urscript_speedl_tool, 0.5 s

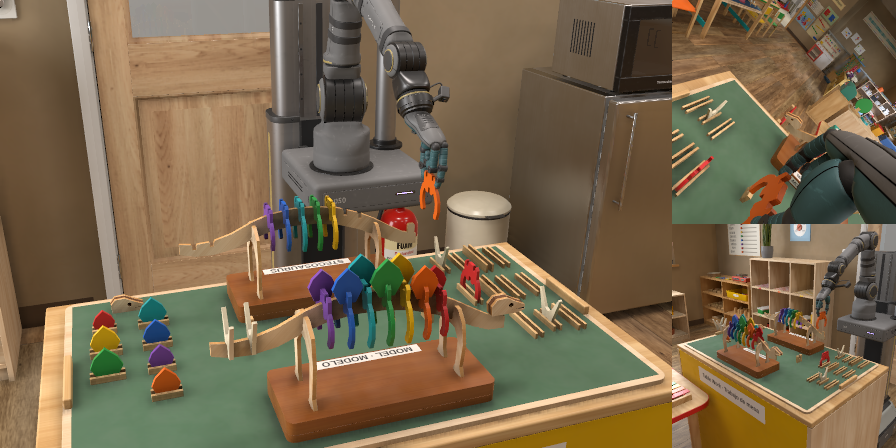R 170 422 1212, 0 100 0, 31 0 -95, 27, tips 13 11 105, 12 66 105, 5 37 56. Base. Camera 653, 0 39 92, 100 0 0

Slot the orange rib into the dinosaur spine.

speedl(in_tool([-0.210, -0.057, 0.023, 0.00, 0.00, 0.00]), a=5)
rq_move(214)
set_thumb([0.000, 0.000, 0.000])
set_index([0.000, 0.000, 0.000])
set_middle([0.000, 0.000, 0.000])
set_base([0.000, 0.000, 0.000])
